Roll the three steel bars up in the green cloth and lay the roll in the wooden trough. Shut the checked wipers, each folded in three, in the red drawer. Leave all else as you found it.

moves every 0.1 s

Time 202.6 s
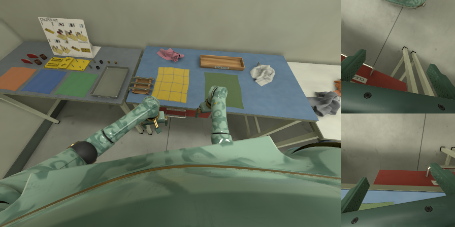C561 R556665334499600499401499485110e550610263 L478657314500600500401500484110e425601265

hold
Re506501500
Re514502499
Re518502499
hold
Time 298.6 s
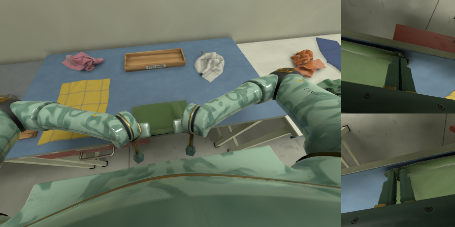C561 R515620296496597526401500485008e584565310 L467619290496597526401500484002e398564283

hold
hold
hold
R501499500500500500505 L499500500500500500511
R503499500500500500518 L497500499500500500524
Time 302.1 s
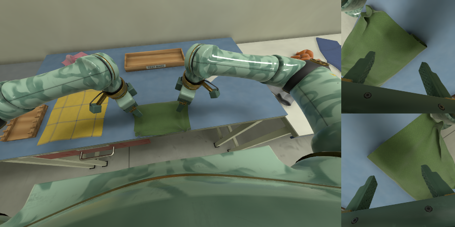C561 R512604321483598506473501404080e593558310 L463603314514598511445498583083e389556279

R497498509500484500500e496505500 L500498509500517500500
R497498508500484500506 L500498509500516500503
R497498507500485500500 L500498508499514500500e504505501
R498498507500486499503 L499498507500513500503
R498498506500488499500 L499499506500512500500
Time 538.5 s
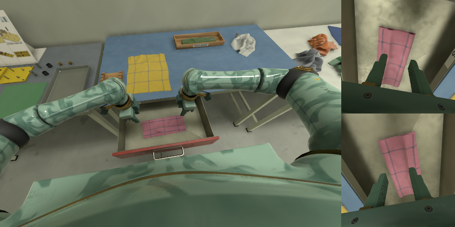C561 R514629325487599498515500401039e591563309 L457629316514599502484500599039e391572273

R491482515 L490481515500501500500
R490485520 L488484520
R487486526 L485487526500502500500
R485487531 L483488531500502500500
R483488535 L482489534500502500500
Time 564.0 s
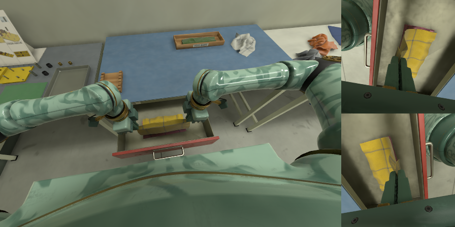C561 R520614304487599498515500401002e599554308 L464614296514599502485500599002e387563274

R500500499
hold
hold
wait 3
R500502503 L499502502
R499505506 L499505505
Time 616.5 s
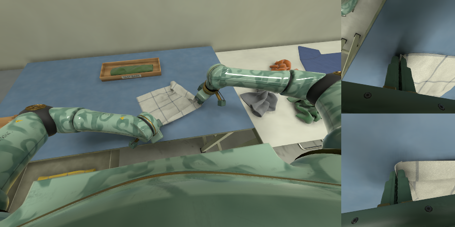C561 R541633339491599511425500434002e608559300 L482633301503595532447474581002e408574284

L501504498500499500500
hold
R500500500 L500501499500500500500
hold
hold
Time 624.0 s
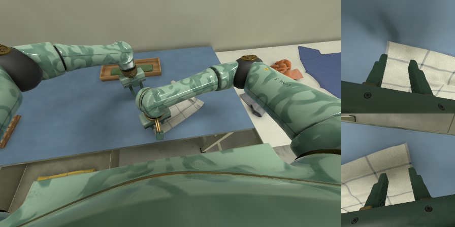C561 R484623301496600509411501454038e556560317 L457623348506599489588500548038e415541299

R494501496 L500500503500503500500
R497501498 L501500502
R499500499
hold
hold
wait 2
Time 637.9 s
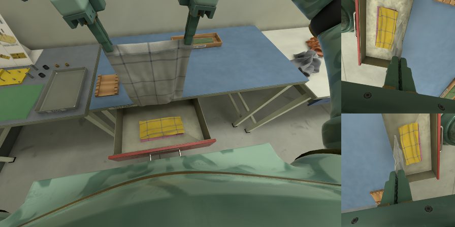C561 R513550338487599498514500401002e583523318 L457550330514599502486500599002e400491277

hold
hold
hold
hold
R499506499 L499506499
R498513499 L499514499
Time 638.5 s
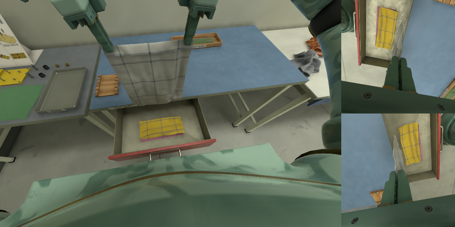C561 R512551338487599498514500401002e583524318 L457551330514599502486500599002e400491277

R498520499 L498520499
R497524499 L497524498
R497527498500499501500 L497526497500499500500
R497528498 L497529497
R497529498 L498530497
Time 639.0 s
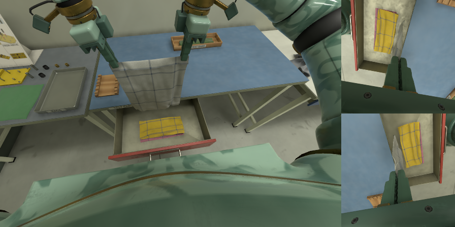C561 R511563338486599498515500401002e584534318 L456563330513599502485500599002e397498279

R498529498e499525499 L498529497e496511504
R498528498 L499527497e496510503
R499525497 L499525496e497511504
R500522497 L500522496e498510504
R501520496 L501520496500499499500e498509503
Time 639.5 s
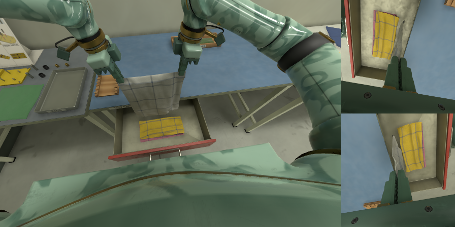C561 R510580337486599498515500401002e584546317 L455580328513599502485500599002e395504282

R501519494500499500500 L501518495
R501516493 L501516492500500500500
R502512490 L502512489
R502509485 L502509485
R503507481 L503507481
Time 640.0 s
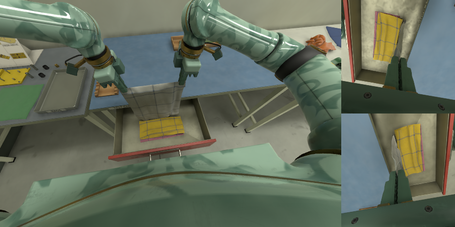C561 R511588332486599498516500401002e586552315 L456588323514599502484500599002e394507282

R504507478 L503507479
R504509478 L503508478
R503511478 L504510478
R503514477 L504514477
R504518475e506516492 L504518476
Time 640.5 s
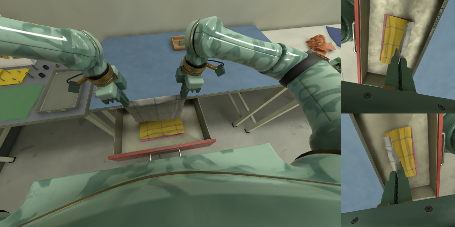C561 R513594320486599498516500401002e590555312 L458594311514599502484500599002e392508281

R504521475 L504521474
R504523475 L504523474
R504523475 L504523475e498517505
R504522476 L504522476e497521505
R503520479 L503520479e498519505
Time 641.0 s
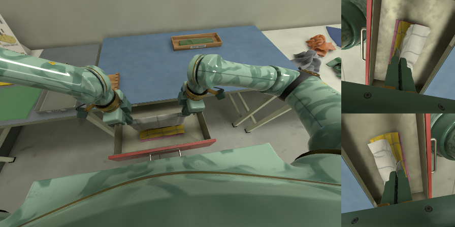C561 R515607306487599498516500401002e594565307 L460606298514599502484500599002e391515283

R503518482 L503518482
R502513487 L502513487
R501508492 L501508492
R501503496 L500503496
hold
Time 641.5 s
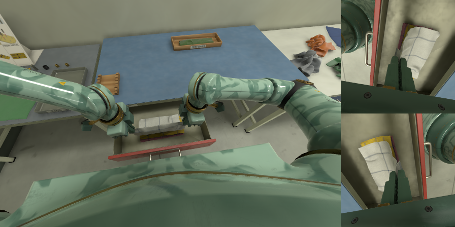C561 R516613300487599498516500401002e595570304 L461613292514599502484500599002e391521285

R500500500
hold
hold
hold
hold
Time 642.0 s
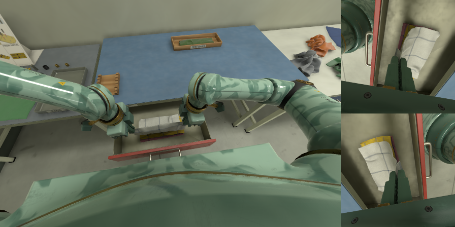C561 R516613300487599498516500401002e595570304 L460613292514599502484500599002e391521285

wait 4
R500500500 L500500500
R499502502 L499503503
R497505505 L498505505e494509498
R496508509 L496508508e494517497
R496509511 L496510511e494514498
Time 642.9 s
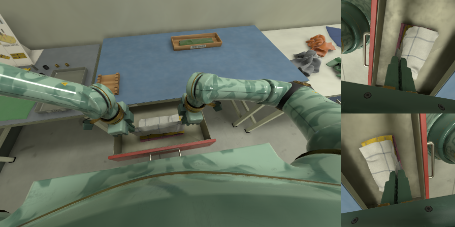C561 R515616303487599498516500401002e594571303 L459615294514599502484500599002e390525284

R497511513 L497511513
R497513516 L497513515
R497515519 L497516519
R496518523 L496518523
R496520526e493513495 L496520526
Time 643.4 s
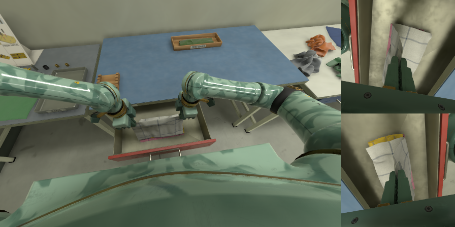C561 R513624313487599497516499401002e591575302 L458623304514599502484500599002e391531286

R496520528 L496521527
R496521528 L496521528
R495521528 L495521528
R496521527 L495520527
R496519526 L496519525
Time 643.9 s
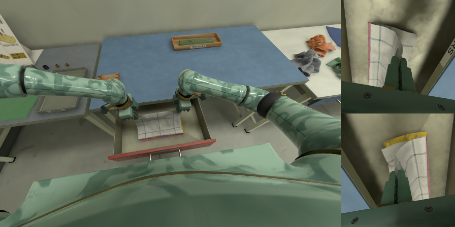C561 R511636328487599497516499401002e585580301 L455635319514599502484501599002e396540289

R496516522 L497517521
R497513518 L497513518
R498509513 L498509513
R498505508 L499506508
R500502504
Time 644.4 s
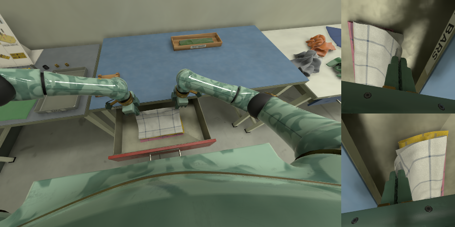C561 R509642337487599497516499401002e579582302 L454642328514599502484500599002e399546291

L500500500
hold
hold
R499495503 L499495503
R499490506 L499490506
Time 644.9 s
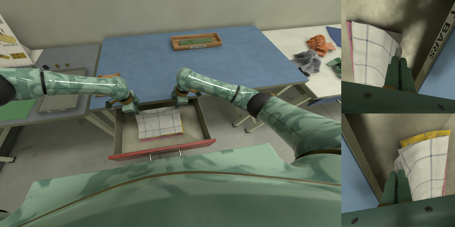C561 R509641338486599497516500401002e579582302 L454641329514599502484500599002e399546291

R499488506 L499489507
R499491505 L499491506
R499499502 L500498503
R500507500 L500506499
R500513498 L501514497
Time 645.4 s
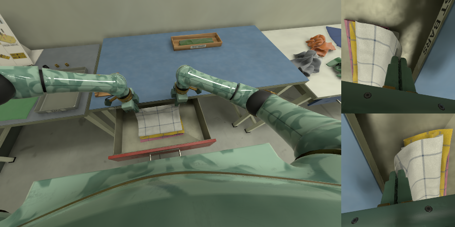C561 R509640340486599497516500401002e578581304 L453639331514599502484500599002e400545291

R500517496 L501518496
R501517495501500500500 L501517495
R501515494 L501514494e503506500
R502512491 L501511492e502504500
R502509489 L501509489e500504499
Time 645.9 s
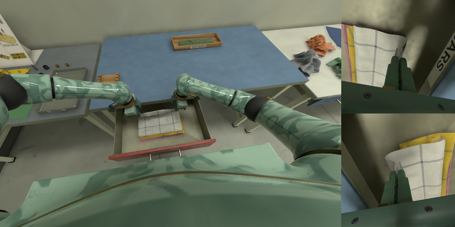C561 R509649336487599498516500401002e578585300 L454649328514599502484500599002e401550291

R502508486499500500500 L502508485
R503507484 L503507484499500500500
R503507485499500500500 L502507485
R502507485497500500500 L502507485498500499500
R502507484494500499500 L502507484494500499500
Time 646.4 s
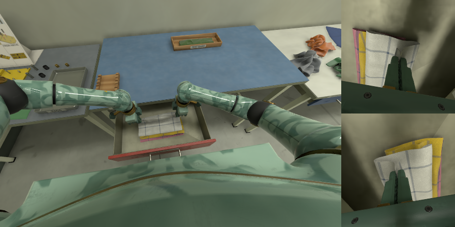C561 R510653329487599496515498401002e580587297 L455653320514599500484502599002e400552290

R503507483491499498500 L503507483490500499500
R503507484488499498500 L503506483488500498500
R503506485487500498500 L502506484487500498500
R502506487489500498500 L502506488489500498500
R501506491493500499500 L502506492493500499500
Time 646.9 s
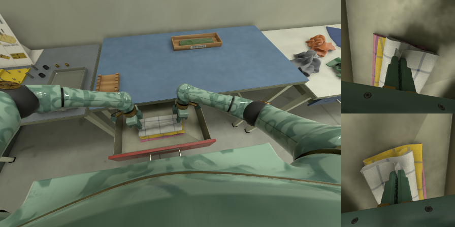C561 R512657320490596474515476404002e578588297 L456657312518596479485524596002e403557290

R501508495499500500500 L501508495500500500500
R500509498505500501500 L500509498505500501500
R500509500509500502500 L500509499509500501500
R500508501511500502500 L500509500511500502500
R500507501509500501500 L500507501509500501500e496504496
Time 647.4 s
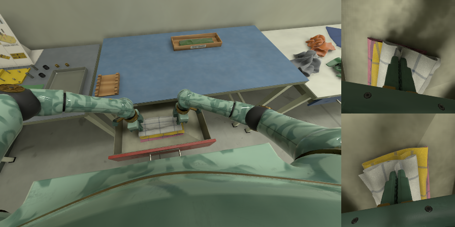C561 R512662320488598486516488402002e580590294 L456662311515598491485512598002e402559289

R499505501507500501500 L500504501507500501500e495506495
L500502501
hold
hold
hold
hold
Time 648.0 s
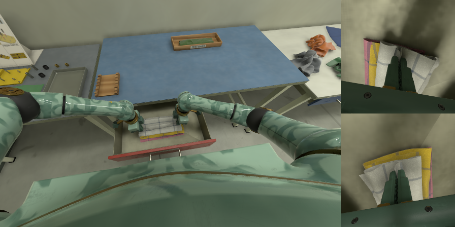C561 R512663320488599491516493402002e581591293 L457663311515599495484507599002e401560288

R500502500502500500500 L500502500502500500500
R500504500503500501500 L500504500503500500500
R500506501504500501500 L500506501503500500500
R500506502504500501500 L500507501504500501500
R500506501503500500500 L500506500
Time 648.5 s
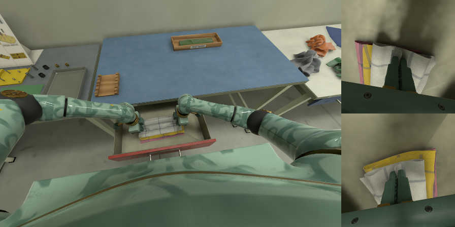C561 R512666321486599496516498401002e581592291 L457665312514599500484502599002e402562287

R500504500503500500500 L500504500503500500500
R500502500
L500501500
hold
hold
hold
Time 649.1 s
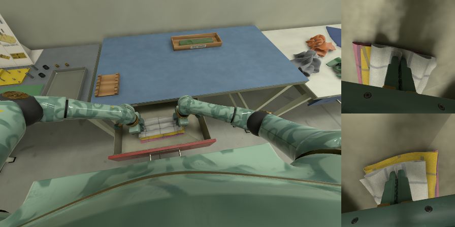C561 R512667321486599498516500401002e581593290 L457666312514599502484500599002e401563287

R500500498500500500510 L500500498500500500510
R500500497 L500500497
R501501496 L500501497
R501500497500500500506 L500501497500500500506
R500500497 L500500496
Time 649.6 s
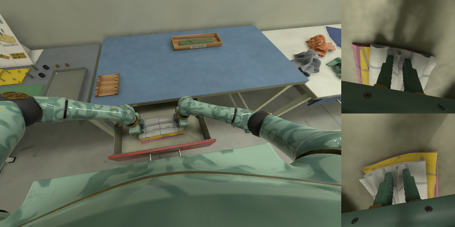C561 R512667320486599498516500401018e582593290 L457666311514599502485500599018e401563286

R500500497500500500506 L501500496500500500506
R501500496 L501501496
R501500496500500500506 L501501497500500500506
R500500497 L501500497
R500500497500500500506 L501500496500500500506
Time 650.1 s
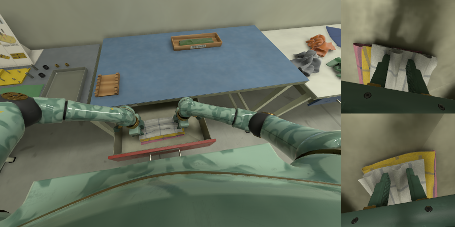C561 R512667318486599498516500401030e583593289 L457666309514599503484500599030e401563286

R500500496 L500500496
R501500497 L500500497
R501500498
hold
hold
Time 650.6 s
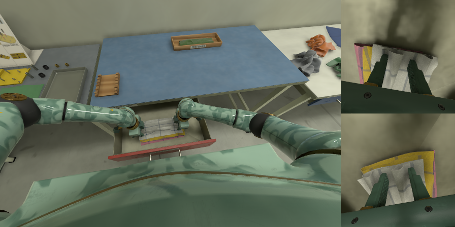C561 R512667317486599498516500401036e583593289 L457666308514599503485500599036e400563286

R500500499500500500504 L500500498500500500504
R500500498500500500509 L501500497500500500509
R500500497 L501501497
R501500497500500500504 L501501497500500500504
R501500497 L500500497
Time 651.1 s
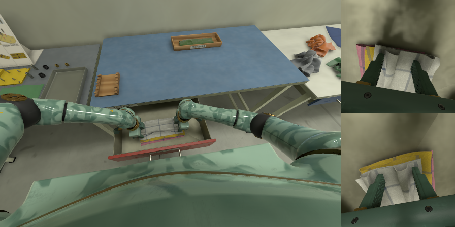C561 R512667316486599498515500401049e584594288 L457666307514599503485500599049e400563286

R500500497500500500505 L500500498500500500505
R500500497 L500500498
R501500498500500500504 L500500497500500500504
R501501498 L500501497
R500501497 L501501497
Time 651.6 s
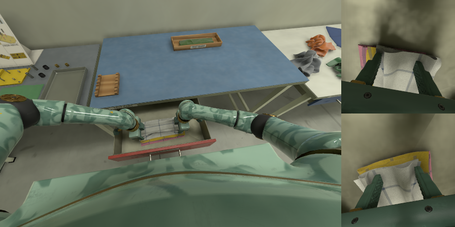C561 R513667315486599498515500401058e584594288 L457666306514599503484500599058e400564285

R500500498
L500500499
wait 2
R500498499 L500498500
R500495499 L500495500
R500492500 L500493500
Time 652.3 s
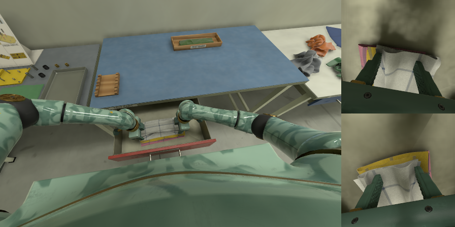C561 R513666314486599498516500401058e585594288 L457665305514599503485500599058e399563285

R500489500 L500489500
R501481500 L499481499
R502474500 L498474499
R502474500 L498474499
R502478500 L498478500
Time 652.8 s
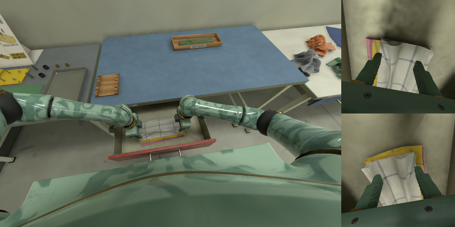C561 R513655314486599498515501401058e588590290 L457655305514599503485499599058e395556285

R502487500 L499487500
hold
hold
hold
R494503500503500501500 L505504502503500501500
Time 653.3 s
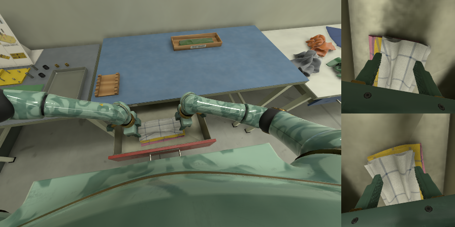C561 R513652314486599499515501401058e589589291 L457652306514599503484499599058e394554285

R489508501506500501500 L509508504506500501500
R486511502508500501500 L512511506508500501500
R484513502509500502500 L513513507509500501500
R487514501508500502500 L512513506509500501500
R491513501506500501500 L508512504507500501500
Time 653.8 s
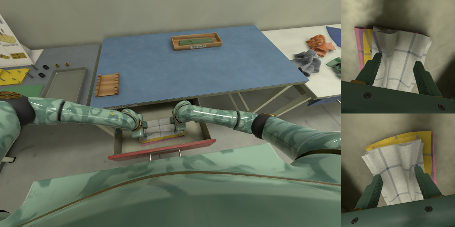C561 R506659315484598513515515402058e584594288 L463659309512598518485484598058e399562286

R495511501504500500500 L504511501
R498510500 L501511500
R500510500 L500510500
R501509500 L500509500
R501507500 L500507500e504502501
